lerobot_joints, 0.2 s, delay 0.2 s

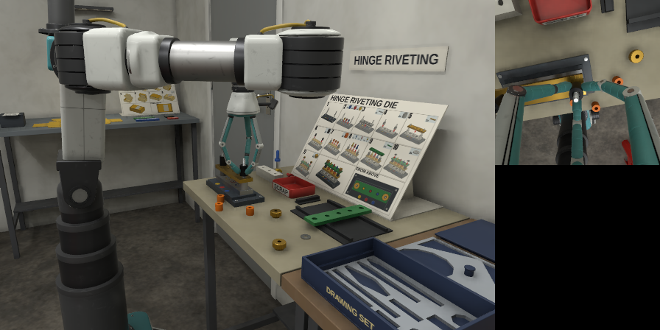R joints 94 44 -86 120 -89 93 26, 402 -94 89, 0 0 -100, -63 -77 0, 16, tips 0 -17 199, 12 6 199, -12 6 199. Torso joints 280. Base. Camera 28 -931 356, 40 88 -27, 91 -42 0
{"j1.pos": 94.4, "j2.pos": 43.5, "j3.pos": -86.2, "j4.pos": 120.4, "j5.pos": -89.5, "j6.pos": 93.1, "j7.pos": 26.1, "grip.pos": 9, "thumb_x.pos": 0.0, "thumb_y.pos": -16.5, "thumb_z.pos": 198.7, "index_x.pos": 11.9, "index_y.pos": 6.2, "index_z.pos": 198.7, "middle_x.pos": -12.2, "middle_y.pos": 6.2, "middle_z.pos": 198.5, "t1.pos": 279.5, "forward.pos": 0.0, "left.pos": 0.0, "turn_left.pos": 0.0}

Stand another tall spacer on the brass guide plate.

{"j1.pos": 93.7, "j2.pos": 43.5, "j3.pos": -86.5, "j4.pos": 120.4, "j5.pos": -90.3, "j6.pos": 92.6, "j7.pos": 26.0, "grip.pos": 12, "thumb_x.pos": 0.0, "thumb_y.pos": -18.0, "thumb_z.pos": 198.9, "index_x.pos": 14.6, "index_y.pos": 7.8, "index_z.pos": 198.8, "middle_x.pos": -14.8, "middle_y.pos": 8.0, "middle_z.pos": 198.7, "t1.pos": 279.6, "forward.pos": 0.0, "left.pos": 0.1, "turn_left.pos": 0.0}
